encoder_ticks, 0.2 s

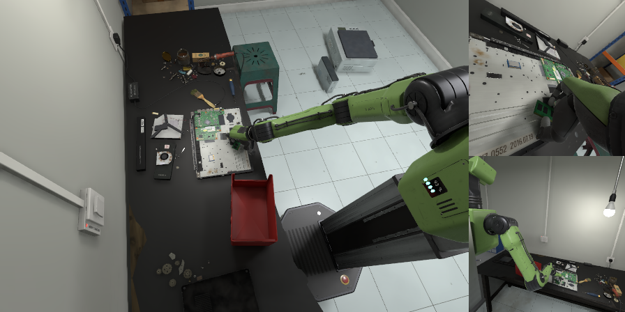R joints -10 34 85 -54 57, 387 -465 6, -5 -5 -100, 69 -73 0, 15, tips 17 26 106, 17 68 106, 6 44 72, -10 40 64. Torso joints 787. Camera 556 53 932, -14 -44 -89, -97 22 4
1930,2433,3014,1429,2701,15,17,26,106,17,68,106,6,44,72,-10,40,64,787

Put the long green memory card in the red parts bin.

1932,2430,3008,1430,2698,0,17,29,106,18,65,106,6,44,69,-10,40,61,786
